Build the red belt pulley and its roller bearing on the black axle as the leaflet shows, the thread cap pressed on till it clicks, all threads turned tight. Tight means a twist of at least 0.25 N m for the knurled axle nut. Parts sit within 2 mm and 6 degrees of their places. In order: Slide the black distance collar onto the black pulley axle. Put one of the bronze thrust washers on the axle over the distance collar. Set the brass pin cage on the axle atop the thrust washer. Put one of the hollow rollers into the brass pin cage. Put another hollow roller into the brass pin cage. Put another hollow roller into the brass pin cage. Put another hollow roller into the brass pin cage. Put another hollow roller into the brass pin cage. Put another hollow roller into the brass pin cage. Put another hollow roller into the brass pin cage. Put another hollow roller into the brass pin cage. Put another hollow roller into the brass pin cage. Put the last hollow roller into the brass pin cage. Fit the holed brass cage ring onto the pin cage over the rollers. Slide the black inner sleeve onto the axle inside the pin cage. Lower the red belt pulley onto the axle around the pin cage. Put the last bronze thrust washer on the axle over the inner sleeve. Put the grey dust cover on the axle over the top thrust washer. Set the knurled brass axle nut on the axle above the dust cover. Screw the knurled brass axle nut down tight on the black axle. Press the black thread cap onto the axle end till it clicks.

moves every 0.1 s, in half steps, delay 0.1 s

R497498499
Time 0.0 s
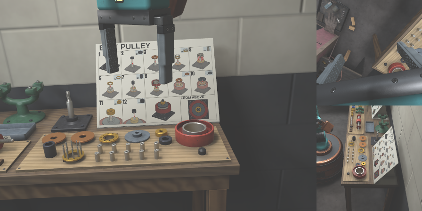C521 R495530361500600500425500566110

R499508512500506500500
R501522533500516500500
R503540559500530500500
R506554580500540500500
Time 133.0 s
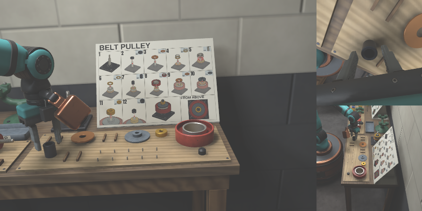C521 R423595427500600500569500572050

R499498498500500500460
R499498498500500500460
R499498498500500500468
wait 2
R499484498
R499458498
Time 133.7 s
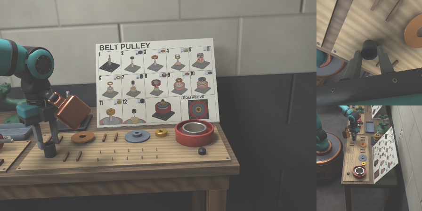C521 R423595427500600500569500572032

R498430501
R499410507
R498404528
R498408559
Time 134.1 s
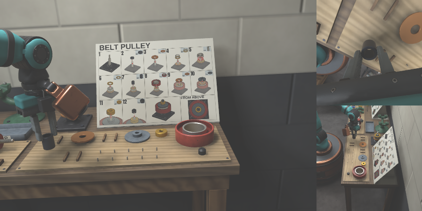C521 R422585428500600500569500572032

R498418590
R497426614500502500500
R497432624
R495434628
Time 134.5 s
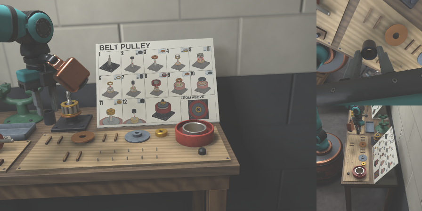C521 R423571442500600499570500572032

R496438630
R495444632
R496456634
R497472636
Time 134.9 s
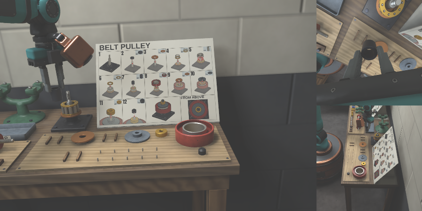C521 R422563461500600499570500571032

R498496617
R497518589
R498538550
R500550522502502499500
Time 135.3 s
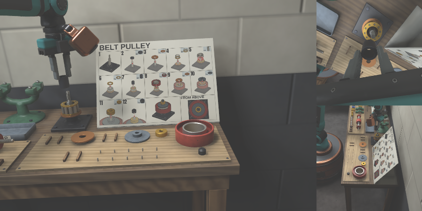C521 R422561481500600499570500571032

R500556504
R500556500
R499546498
hold
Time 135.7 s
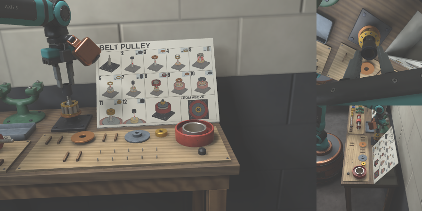C521 R422570484501600500571500571032

R501510497
hold
hold
hold
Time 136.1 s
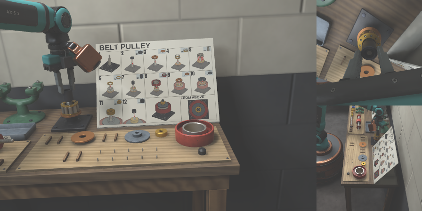C521 R422574484501600500571500571032

hold
hold
R500496496
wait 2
R501496497
R501498497
R501502497
R501508497
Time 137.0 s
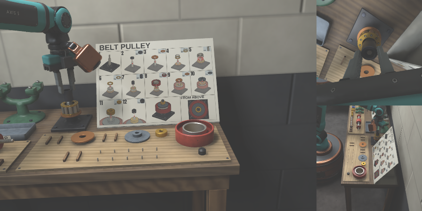C521 R422574484501600500571500571032

R501514497
R501516497
R501518497
R501518497
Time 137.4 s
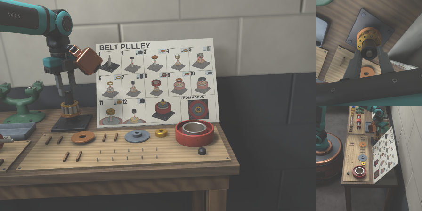C521 R422576484501600500571500571032

R501522497
R501524497
R501526497
R501524497
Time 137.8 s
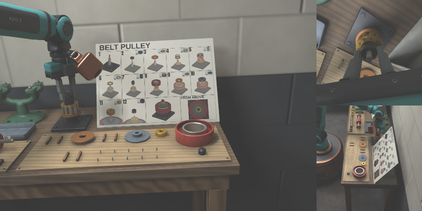C521 R422581484501600500571500571032

hold
R500506496
hold
hold
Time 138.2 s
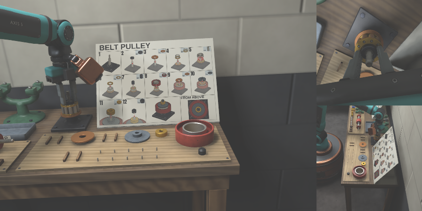C521 R422584484500600500571500571032

R499496498
hold
R499498498500500500510
hold
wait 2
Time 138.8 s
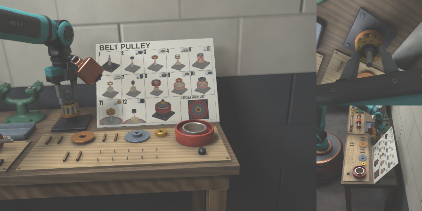C521 R422584484501600500571500571042

R501484497
R501460497
R501432497
R503414496
R521416489
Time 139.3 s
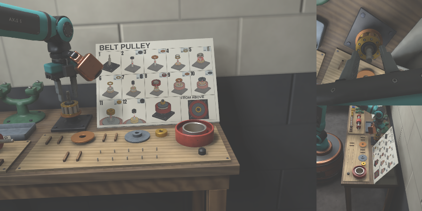C521 R422579484501600500571500571042

R554438478
R589464464
R614486456
R625500451501500502536
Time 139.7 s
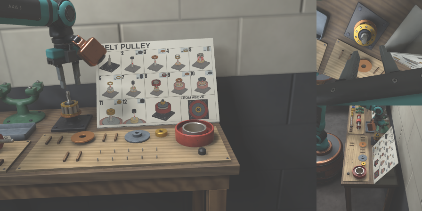C521 R431568481501600500571500571042

R629510449
R629518449500498500500
R630522451
R630524451
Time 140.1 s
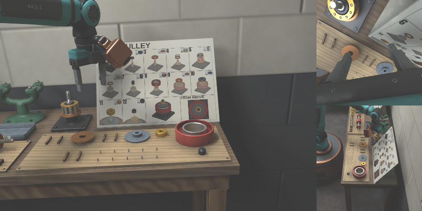C521 R452570473499600500570500571078

R630522451
R629524449
R630524451
R630524451
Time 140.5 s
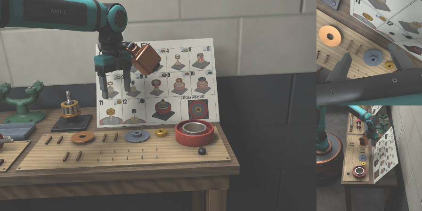C521 R473574465499600500570500572078

R630522451
R628524452
R627522450
R628524452
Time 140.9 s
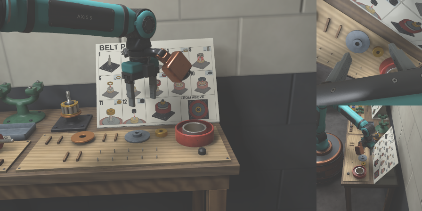C521 R494578457499600500570500572078

R628524452
R626526452
R620530453
R601538461
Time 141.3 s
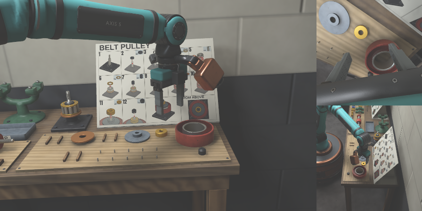C521 R514582449499600500570500572078

R572546470
R541542484
hold
hold
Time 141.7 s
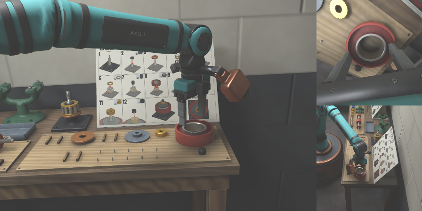C521 R526589444499600500570500572078

hold
R497498499500498500500
hold
hold
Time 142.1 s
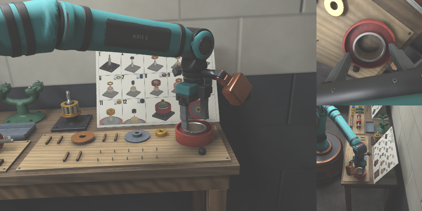C521 R527590444500600500570500572078

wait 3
R496496502
R495496503
hold
hold
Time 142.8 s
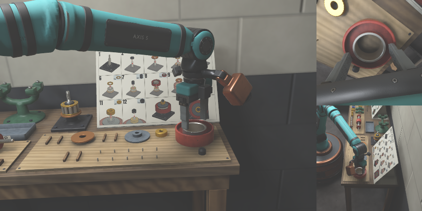C521 R527590444500600500569500572078

hold
R497508499
R497520499
R497528499
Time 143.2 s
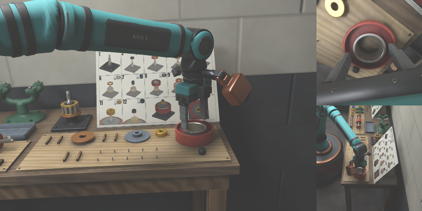C521 R526591444500600500569500572078

R497528499
R498518501
R497510499
hold
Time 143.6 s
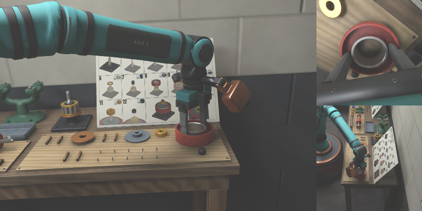C521 R526596444500600500569500572078

hold
hold
R498496501500502500460
R498496501500502500460
R497496499500500500460
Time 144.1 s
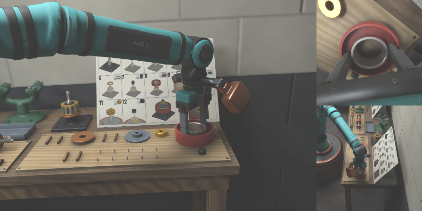C521 R526596444500600500569500572072

R497496499500500500490
R497492499500500500490
R497472499500500500490
R497444499
R492416502
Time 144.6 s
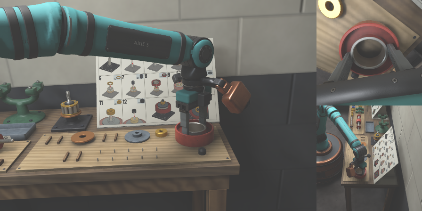C521 R526594444499600500570501572072

R482400504
R454404514
R423420525
R392436534
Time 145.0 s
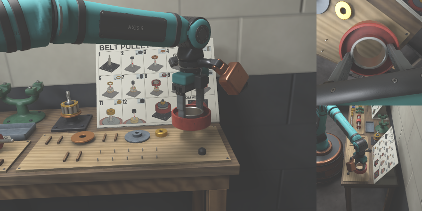C521 R523582446499600500570501572072

R376450538
R369456541
R367460542
R367460542500500500500
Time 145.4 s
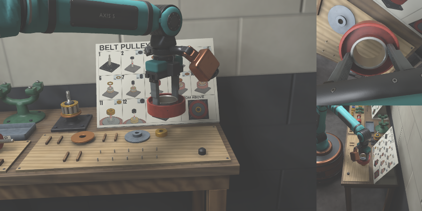C521 R504575452500600500570500572072

R367462542
R366460540
R367462542500502500500
R367460542
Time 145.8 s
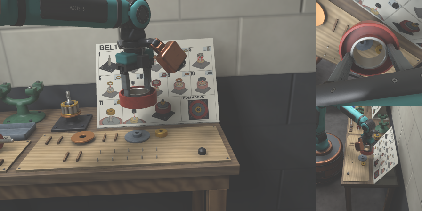C521 R482569459500600500570500572072

R367460542
R367460542
R367462542
R368466544
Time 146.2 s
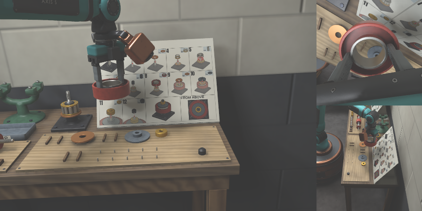C521 R458564467500600500571500571072

R369470548
R370478554
R372484557
R379492558
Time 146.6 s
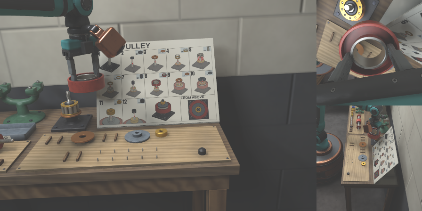C521 R437561476500600500571500571072

R391498555
R421514539
R450530525
R478546509
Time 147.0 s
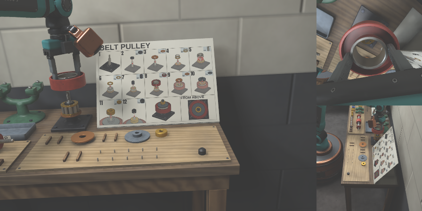C521 R423562483500600500570500571072

R492554502
R499552498
R501546497
R501528497
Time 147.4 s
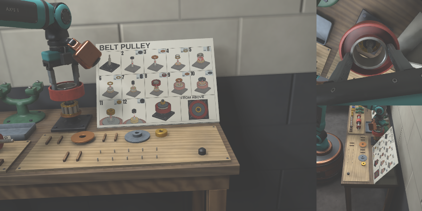C521 R422573484500600500570500571072

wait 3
R499492498
hold
R501494497
R503492496
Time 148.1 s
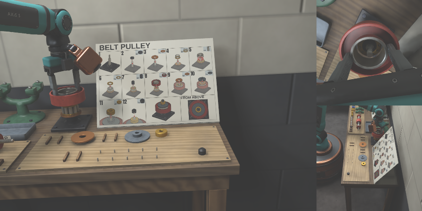C521 R422576484500600500570500571072

hold
hold
hold
R500496496
R500498496
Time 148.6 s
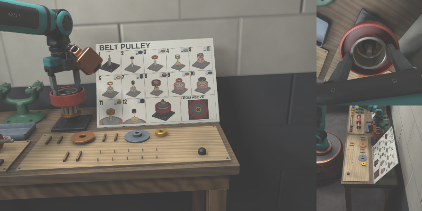C521 R422576484500600500570500571072

R500504496
R501508497
R501514497
R501516497
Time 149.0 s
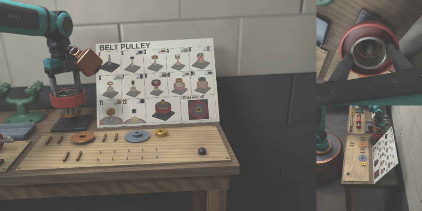C521 R422578484500600500570500571072

R501520497
R501524497
R501528497
R501526497
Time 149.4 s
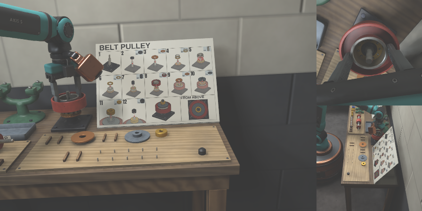C521 R422582484500600500570500571072

R498516496
hold
hold
hold
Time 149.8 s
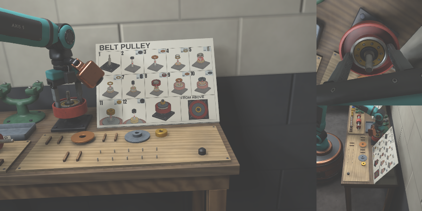C521 R422586484500600500570500571072

R501492497
hold
R501498497500500500510
R501498497500500500505
hold
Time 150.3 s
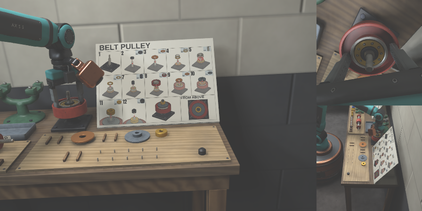C521 R422586484500600500570500571082

hold
R501486497
R501460497
R501430497
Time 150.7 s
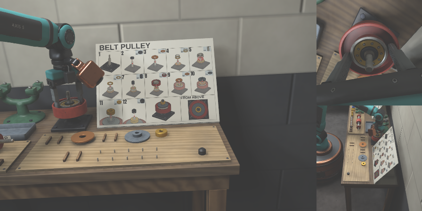C521 R422586484500600500570501571077

R499410498
R505410484
R519422462
R535448431
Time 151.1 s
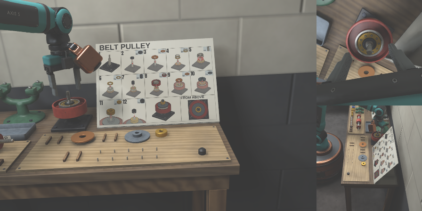C521 R422573483500600500570500571077

R552478402
R558510388500498500509
R562540386
R558564393
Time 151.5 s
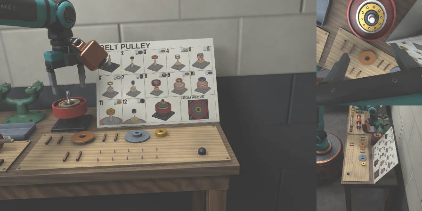C521 R430569469499600500570500571086

R553582400
R544592413
R532592435
R521588458
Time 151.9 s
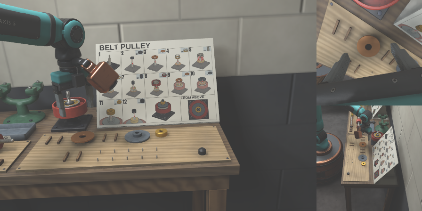C521 R438583453499600500570500572086

R510580479
R504560489
R500534496
hold
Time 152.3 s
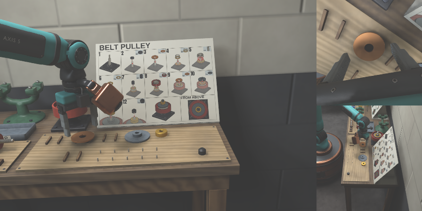C521 R440595449499600500570501572086

hold
R499498498
hold
R499500498
R499506498
R499514498
